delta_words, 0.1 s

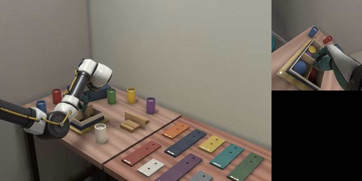R -239 695 1303, -4 100 1, -80 -4 60, 0, tips 16 40 125, 24 55 125, 7 54 125, -10 43 56, -22 41 51. Base. Camera 758, 0 42 91, 100 0 0

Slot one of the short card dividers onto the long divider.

R right 0 tipaway 0 open 6t500496500i500504500m501504500r500500500l500500500 B500500500
